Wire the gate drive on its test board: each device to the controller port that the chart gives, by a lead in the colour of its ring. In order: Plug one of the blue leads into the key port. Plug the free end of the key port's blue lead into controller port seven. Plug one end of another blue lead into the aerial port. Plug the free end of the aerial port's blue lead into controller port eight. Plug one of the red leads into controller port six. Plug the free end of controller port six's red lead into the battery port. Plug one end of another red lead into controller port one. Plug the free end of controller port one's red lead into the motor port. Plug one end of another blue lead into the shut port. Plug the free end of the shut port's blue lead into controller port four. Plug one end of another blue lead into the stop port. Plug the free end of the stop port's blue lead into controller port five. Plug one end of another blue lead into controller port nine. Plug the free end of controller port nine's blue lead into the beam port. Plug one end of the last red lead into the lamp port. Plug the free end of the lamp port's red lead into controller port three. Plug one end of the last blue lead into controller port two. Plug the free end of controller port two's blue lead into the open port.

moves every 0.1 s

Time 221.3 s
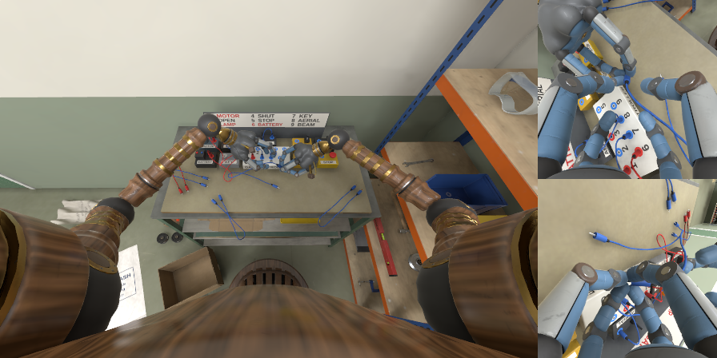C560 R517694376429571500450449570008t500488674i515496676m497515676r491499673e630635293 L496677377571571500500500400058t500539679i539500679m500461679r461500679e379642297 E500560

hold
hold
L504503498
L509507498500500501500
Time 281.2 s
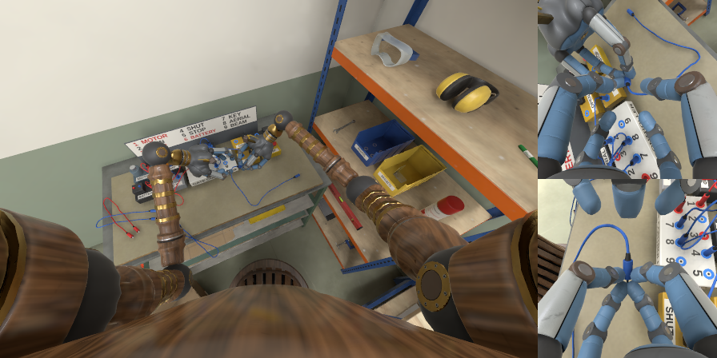C560 R470694378438571466510550586007t500482677i518501677m501509672r491500672e578645319 L452676368562571533547500412058t500539679i539500679m500461679r461500679e424674253 E500560

L500500498
hold
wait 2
Rt501506497i489491494m499495497r499501501
L502502499
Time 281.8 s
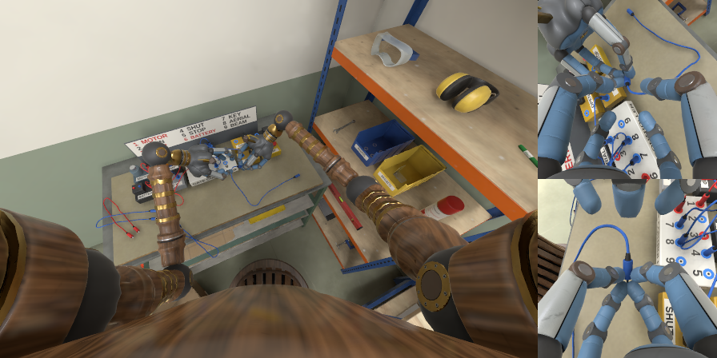C560 R470694378438571466510550586007t500482677i518501677m501509672r491500672e578645319 L452676368562571534547500412058t500539679i539500679m500461679r461500679e425674253 E500560

L506505501
L512511504
Rt501507497i489492494 L518520508500500501500e505500501
Rt501507497 L522524510
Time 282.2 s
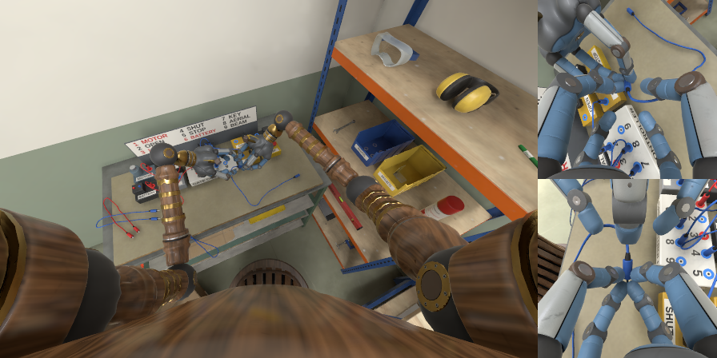C560 R470694378438571466510550586007t500482677i518501677m501509672r491500673e578645319 L457682371562571533547500412058t500539679i539500679m500461679r461500679e428675253 E500560

Rt501507497 L521523510500499501500
Rt501507496 L517518507
Rt501507496 L510510503
Rt501507496 L504504500
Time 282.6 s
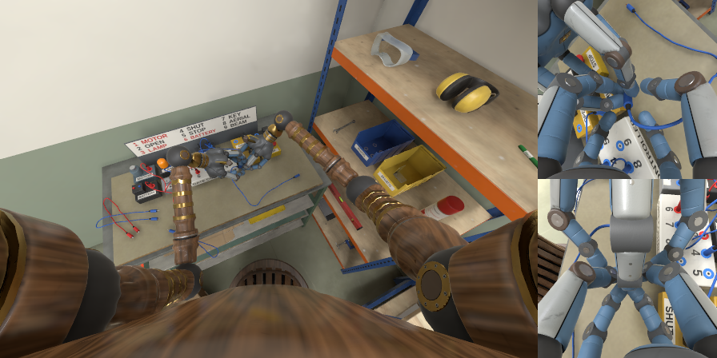C560 R470694378438571466510550586007t500482678i518501677m501509672r491500673e578645319 L463690375562571533548500412058t500539679i539500679m500461679r461500679e432675254 E500560

Rt502506497r499500501
Rt502506497 L500500497500500500500
Rt502507496m498495496
Rt502507496
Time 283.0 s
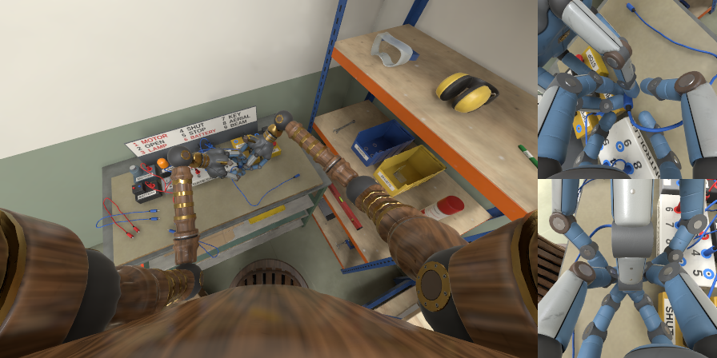C560 R470694378438571466510550586007t500482678i518501677m501508672r491499673e578645319 L464690375561572533548500412058t500539679i539500679m500461679r461500679e433675254 E500560

Rt502507496
Rt502507496
Rt502507497
Rt502507497 L500499496
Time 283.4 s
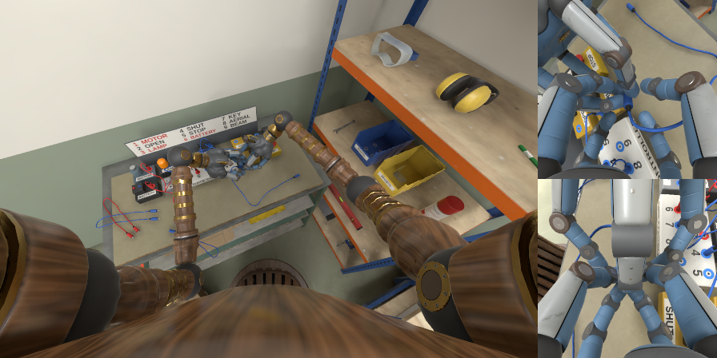C560 R470694378438571466510550586007t500482678i518501677m501508672r491499673e578645319 L464690375561572533548500412058t500539679i539500679m500461679r461500679e433675254 E500560

Rt502507497
Rt502507496
Rt502507496 L501500498
Rt502507496 Li489500501r512500500
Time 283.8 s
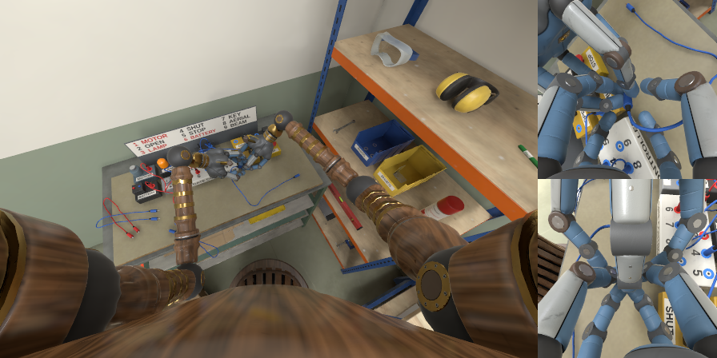C560 R470694378438571466510550586007t500482678i518501677m501508672r491499673e578645319 L463690375561572533548500412058t500539679i539500679m500461679r461500679e434675254 E500560

Rt502507496 Lr511500501
Rt502507496 Li489500501r511500501
Rt502507496 Li489500500r511500500
Rt502507496 Li489500500r511500500
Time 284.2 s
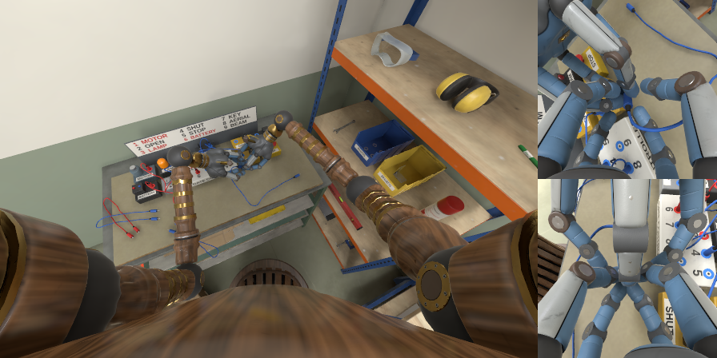C560 R470694378438571466510550586007t500482678i518501677m501508672r491499673e578645319 L464690375561572533548500412058t500539679i527500681m500461679r473500681e433675254 E500560

Rt502507496 Li489500499r511500499
Rt502507496 Li489500498r511500498
Rt502507496
Rt502507496 Li495500499
Rt502507496i490492495 Li494500498r506500498
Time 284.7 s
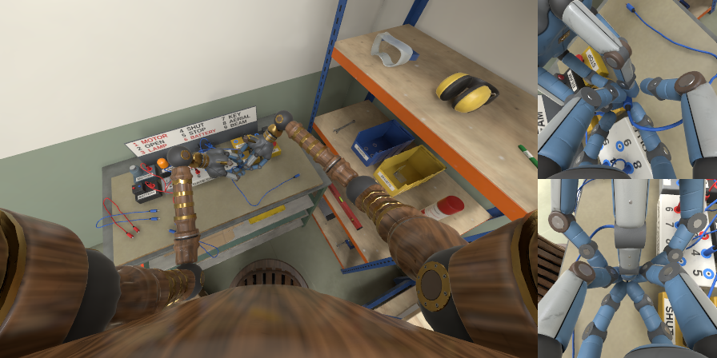C560 R470694378438571466510550586007t500482678i518501677m501508672r491499673e578645319 L464690375561572533548500412058t500538679i516500680m500461679r485500680e433675254 E500560

Rt502507496 Li491500497r508501497
Rt502507496 Li489500496r510501496
Rt502507496 Li487500494r512501494
Rt501505497i493496496m499496497 Li485500492r514501492
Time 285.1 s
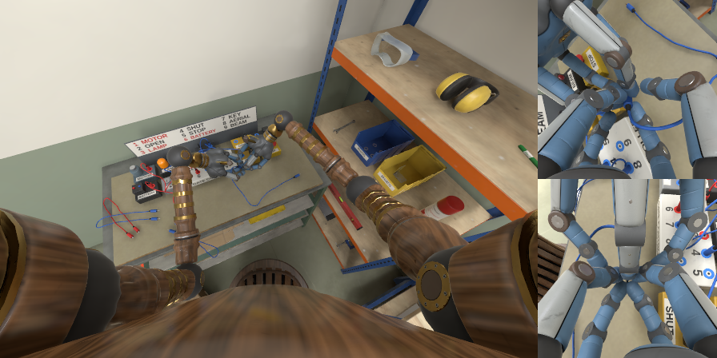C560 R470694378438571466510550586007t500482677i518501677m501508672r490499673e578645319 L464690375561571533548500412057t500538679i514500681m500461679r485500681e433675254 E500560

Rt500502499i497498499m500499499 Li484500490r516500490
Rt500499500i501500500m500501500r499500500
Rt500498500i501499500m500501500r498500500
Rt500498500i502499500m500502500r498500500
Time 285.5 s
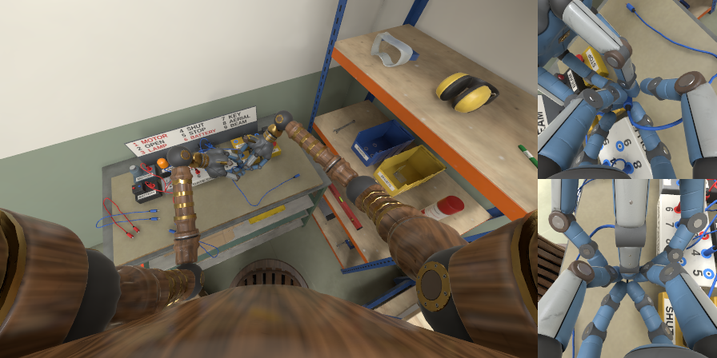C560 R470694378438571466510550586010t500480678i520502678m501510672r489499673e578645319 L464690375561572533548500412057t500538679i514500680m500461679r486500680e433675254 E500560

Rt500498500i502499500m500503500r497500500 Li497500498r503500498
Rt500495500i505499500m500506501r493500501 Li496500497r505499498
Rt500494501i507498501m499510504r490501503 Li494500496r507499497
Rt500496501m499511505r490501504 Li492501495r510499495
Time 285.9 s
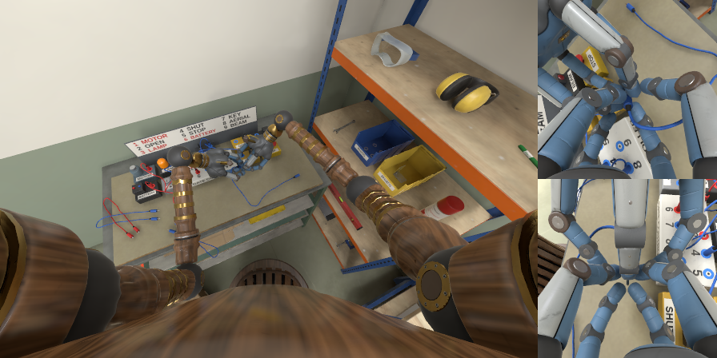C560 R470694378438571466510550586021t500475678i524501678m501516674r483499675e578645319 L464690375561572533548500412057t500538679i515500680m500461679r485500680e433675254 E500560

Ri503499501m499510505r492501504 Li490501495r512500494
Rr494501503 Li488501494r514500493
R501500499m500504501
R503500500
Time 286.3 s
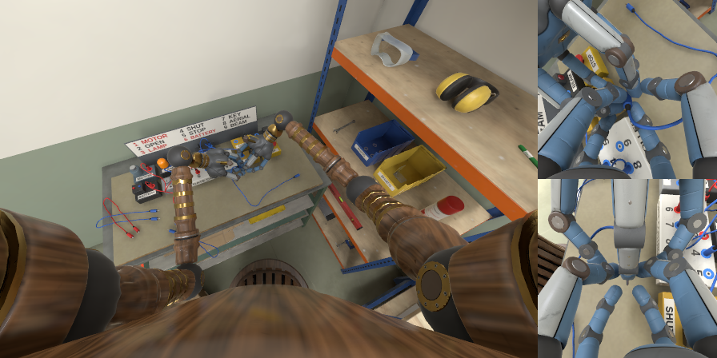C560 R470694378438571466510550586032t500474679i527500679m500525678r474500679e578645319 L464690375561572533548500412058t500538679i515501680m500461679r487500680e433675254 E500560

R509498503
R516495507m500501501
R522495510
R526497512 Li495499498r502501498
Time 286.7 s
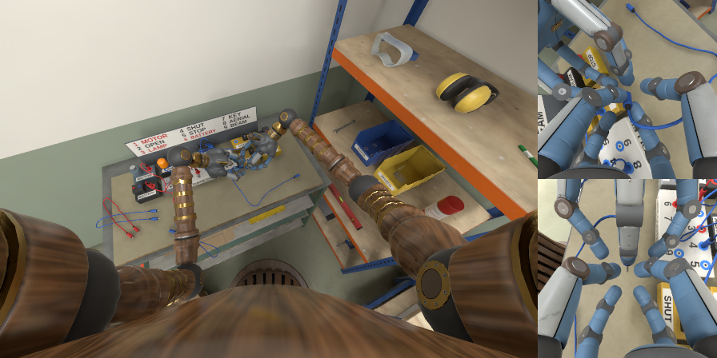C560 R477693381438571466510550586034t500474679i527500679m500527679r474500679e581644319 L464690375561572533548500412058t500538679i515501680m500461679r487500680e433675254 E500560

R529498514e510491507 Li492498497
R527498513e510490507 Li490497496r504502496
R517499507 Li488498494r507501495
Li487499493r511501494
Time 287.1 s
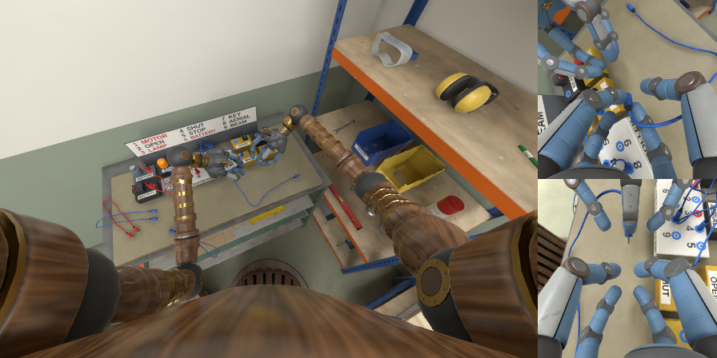C560 R487692386437570466510550586034t500474679i527500679m500527679r474500679e585642320 L463690375561572533548500412058t500538679i513498680m500461679r484501680e433675254 E500560

Li487501493r514500494
L500500497
hold
hold
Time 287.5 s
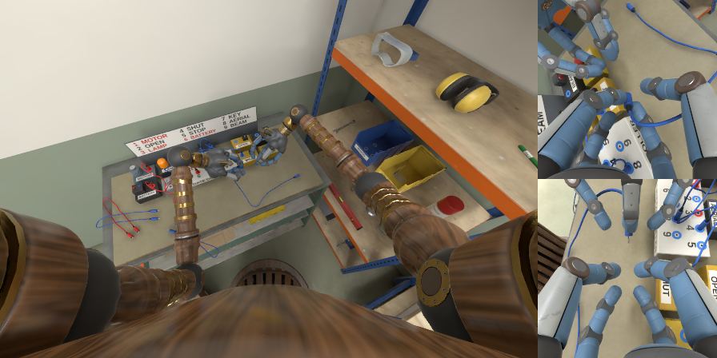C560 R487693386438571466510550586034t500474679i527500679m500527679r474500679e585642320 L464690375561572533548500412058t500538679i513498680m500461679r485502680e434675254 E500560

Li499503498r505497497
Lt500486503i498505497m500511501r508496496
Li497506496r510495495
Lt500486502i493505495m500511501r512496494
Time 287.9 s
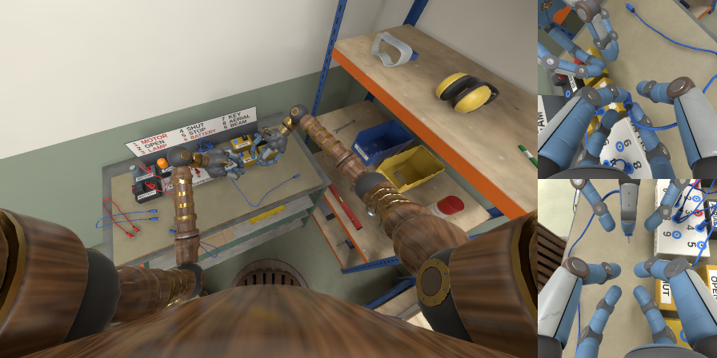C560 R487693386438571466510550586034t500474679i527500679m500527679r474500679e585642320 L464690375561572533548500412041t500528682i516503679m500468680r487498679e434675254 E500560

Lt500484497i490501495m500511500r512500493
Li487495495m500511500r511504494
Li488489497m500511500r509510495
Lt500493498i488484497m500511499r508514496
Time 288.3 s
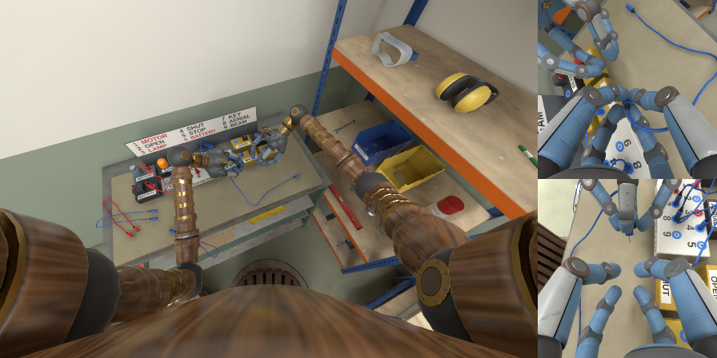C560 R487693386438571466510550586034t500474679i527500679m500527679r474500679e585642320 L464690375561572533548500412016t500515680i516503680m500480680r488495678e434675254 E500560

hold
hold
Lt500498499i500513498m502506497r499491500
Li506517500m504510494r499489500
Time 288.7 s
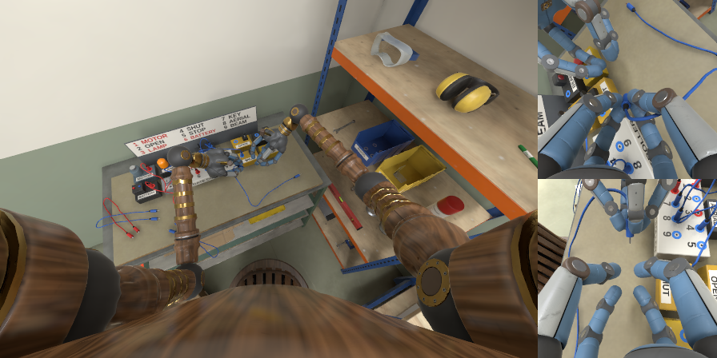C560 R487693386438571466510550586034t500474679i527500679m500527679r474500679e585642320 L464690375561572533548500412010t500514680i514492681m498484681r488505679e434675254 E500560

Li509517501m505513492
Lt500496497i503517497m503515491r502492498
Lt500493495i496503497m500516491r503498499
Lt500496498i490490498m496500500r505505500
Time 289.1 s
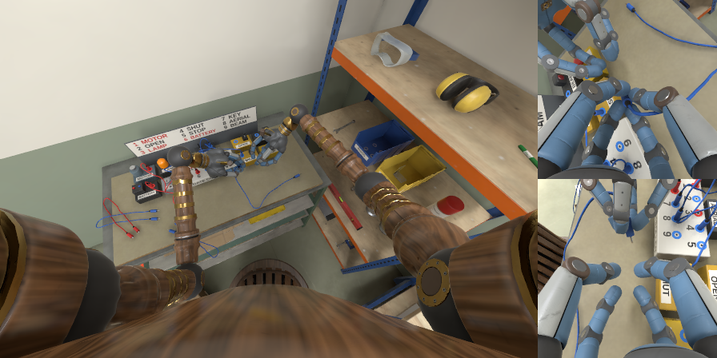C560 R487693386438571466510550586034t500474679i527500679m500527679r474500679e585642320 L464690375561572533548500412009t500516680i519513679m505488678r488494678e434675254 E500560

Lt500497499i493487500
Lt500497499i499491499r503504500
Lt500489495i486496492m499514493r514503492
Lt500481489i474498483m500526484r526502482
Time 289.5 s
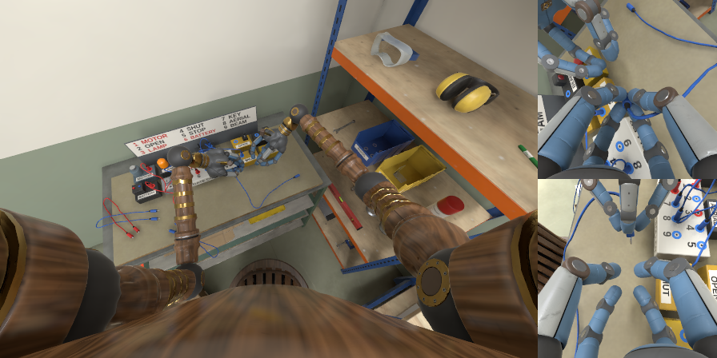C560 R487693386438571466510550586034t500474679i527500679m500527679r474500679e585642320 L464690375561572533548500412010t500514680i516502680m500485680r487498681e434675254 E500560

Lt500476484i465498476m500535476r535502474
hold
hold
hold
hold
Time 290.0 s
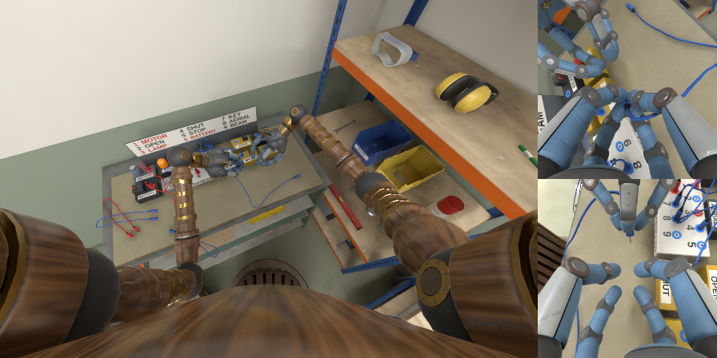C560 R487693386438571466510550586034t500474679i527500679m500527679r474500679e585642320 L464690375561572533548500412007t500513679i515502679m500486679r489498680e434675254 E500560

R506500500500501499500 L502495501498499501500
R512501500499502497500 L505489504497498502500
R515501500499503496500 L505489509496497503500
R517502500499503495500 L509493515494496503500e447484531
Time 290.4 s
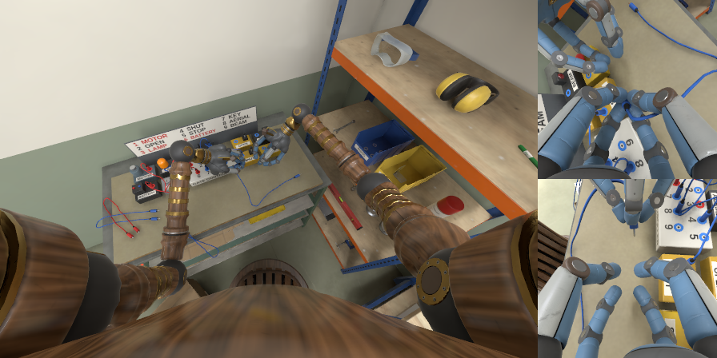C560 R490693387439572467513550585034t500474679i527500679m500527679r474500679e587642320 L465687376559574532550498413007t500513679i515502679m500487679r489498680e417673258 E500560

R520502501499504494500 L512495518493495503500e447479539
R519502501499504494500 L513494519493495503500e457476542
R519503501499504494500 L512495519493495504500e466475544
R520502500499505493500 L512495520493494504500e472472547
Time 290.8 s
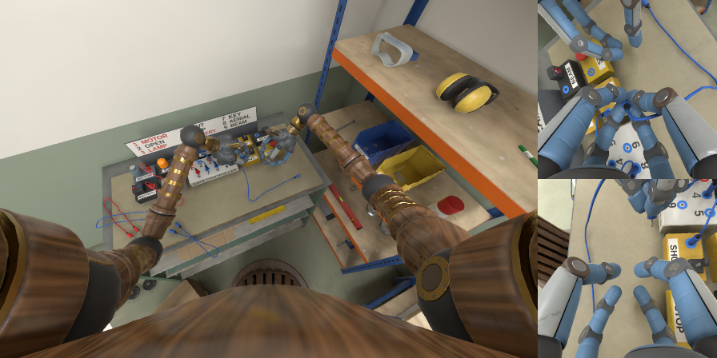C560 R500695388444577470524550583034t500474679i527500679m500527679r474500679e591642318 L470686385551582526557490418007t500513679i515502679m500487679r489498680e397663275 E500560

R525503501499507491500 L515496523491491506500e477466556
R530503501499509488500 L516496526488489508500e483459566
R532504502499510487500 L518496529488489509500e497459568
R532504502499511487500 L518496530488489509500e513463563
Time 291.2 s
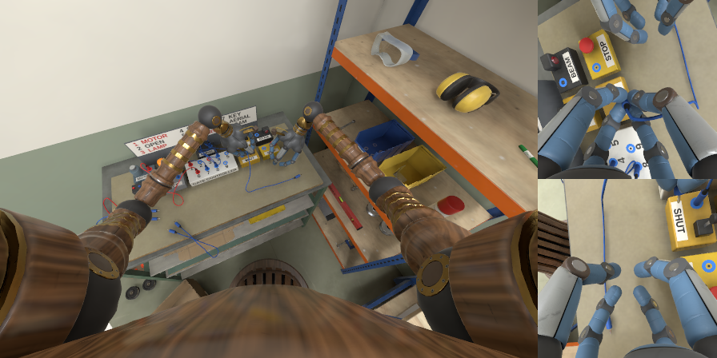C560 R512697389454585475542546578034t500474679i527500679m500527679r474500679e597641315 L477684397538591518569485430007t500513679i515502679m500487679r489498680e391646302 E500560

R533505502500512486500 L520497530488488509500e526465559
R534505502501513485500 L521498531489487510500e534465556
R535504501501514485500 L521498532490486511500e541463554
R536505501501515485500 L520501531490487511500
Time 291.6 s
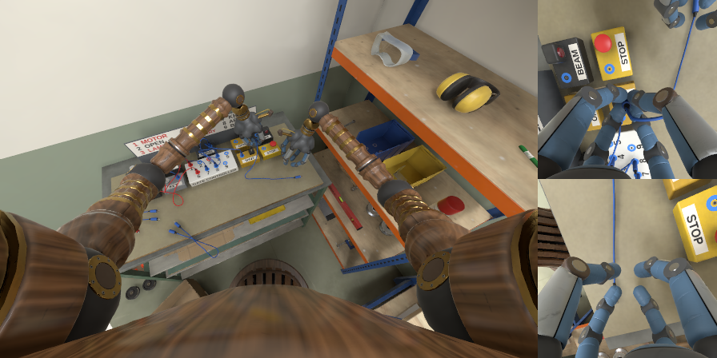C560 R527700390469594484566534567034t500474679i527500679m500527679r474500679e602641312 L485685410522597506584485447007t500513679i515502679m500487679r489498680e404631326 E500560

R539506502503516485500 L518512526492489511500
R541507503504517484500e513499493 L516523522494490510500
R543506503504517485500e513497494 L512526518495491508500
R546507503504516486500e512498492 L506524509
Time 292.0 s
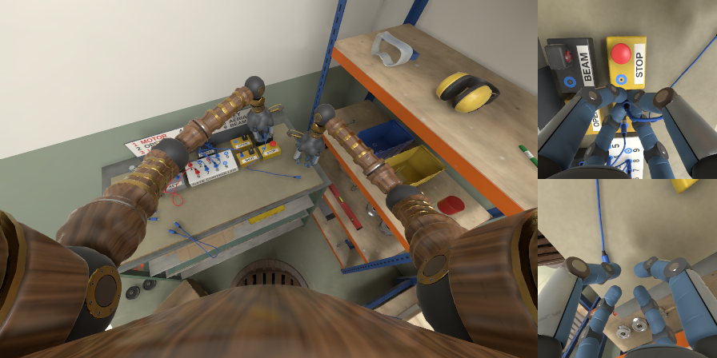C560 R545703392488599494586514549034t500474679i527500679m500527679r474500679e608642307 L492693420507600495592492463007t500513679i515502679m500487679r489498680e424620339 E500560

R544507503504514488500e511500491 L501519501
R532505502503509492500e508500495 L497511498
R518502500502505495500e504499499 L496503498501500500500
hold
